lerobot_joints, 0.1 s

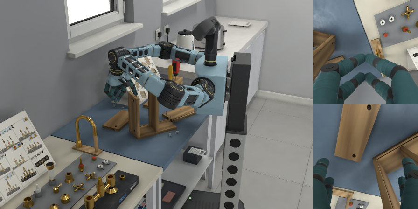R joints 100 12 -90 68 -77 92 50, 525 -4 1019, -4 10 -99, -99 -12 2, 112, tips 19 -67 131, 19 67 132, -19 66 131, -19 -66 132. L joints 137 65 -111 95 -68 99 85, 467 330 1149, 16 -12 -98, 58 81 0, 0, tips 19 6 130, 19 -7 130, -19 -8 131, -19 5 130. Torso joints 668. Base. Camera -57 1839 1869, 19 -88 -43, -98 -21 0
{"right_j1.pos": 100.3, "right_j2.pos": 11.8, "right_j3.pos": -90.1, "right_j4.pos": 67.9, "right_j5.pos": -76.6, "right_j6.pos": 91.8, "right_j7.pos": 50.2, "right_grip.pos": 100, "right_thumb_x.pos": 18.9, "right_thumb_y.pos": -67.0, "right_thumb_z.pos": 131.3, "right_index_x.pos": 18.6, "right_index_y.pos": 66.7, "right_index_z.pos": 131.8, "right_middle_x.pos": -18.6, "right_middle_y.pos": 65.9, "right_middle_z.pos": 131.4, "right_ring_x.pos": -18.6, "right_ring_y.pos": -65.9, "right_ring_z.pos": 131.7, "left_j1.pos": 137.4, "left_j2.pos": 65.3, "left_j3.pos": -111.3, "left_j4.pos": 95.4, "left_j5.pos": -67.6, "left_j6.pos": 98.7, "left_j7.pos": 85.1, "left_grip.pos": 0, "left_thumb_x.pos": 18.8, "left_thumb_y.pos": 5.6, "left_thumb_z.pos": 130.2, "left_index_x.pos": 18.6, "left_index_y.pos": -7.4, "left_index_z.pos": 130.3, "left_middle_x.pos": -18.6, "left_middle_y.pos": -7.8, "left_middle_z.pos": 130.6, "left_ring_x.pos": -18.6, "left_ring_y.pos": 5.4, "left_ring_z.pos": 130.3, "t1.pos": 668.0, "forward.pos": 0.0, "left.pos": 0.0, "turn_left.pos": 0.0}

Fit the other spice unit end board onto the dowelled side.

{"right_j1.pos": 95.9, "right_j2.pos": 10.9, "right_j3.pos": -95.3, "right_j4.pos": 64.1, "right_j5.pos": -81.5, "right_j6.pos": 87.3, "right_j7.pos": 58.6, "right_grip.pos": 100, "right_thumb_x.pos": 18.9, "right_thumb_y.pos": -67.3, "right_thumb_z.pos": 131.1, "right_index_x.pos": 18.6, "right_index_y.pos": 66.8, "right_index_z.pos": 131.3, "right_middle_x.pos": -18.6, "right_middle_y.pos": 66.3, "right_middle_z.pos": 130.8, "right_ring_x.pos": -18.6, "right_ring_y.pos": -67.1, "right_ring_z.pos": 131.4, "left_j1.pos": 137.4, "left_j2.pos": 65.3, "left_j3.pos": -111.3, "left_j4.pos": 95.4, "left_j5.pos": -67.6, "left_j6.pos": 98.7, "left_j7.pos": 85.1, "left_grip.pos": 0, "left_thumb_x.pos": 18.8, "left_thumb_y.pos": 3.8, "left_thumb_z.pos": 129.4, "left_index_x.pos": 18.6, "left_index_y.pos": -3.7, "left_index_z.pos": 128.6, "left_middle_x.pos": -18.6, "left_middle_y.pos": -4.1, "left_middle_z.pos": 129.2, "left_ring_x.pos": -18.6, "left_ring_y.pos": 2.6, "left_ring_z.pos": 129.1, "t1.pos": 668.0, "forward.pos": 0.1, "left.pos": 0.0, "turn_left.pos": 0.0}
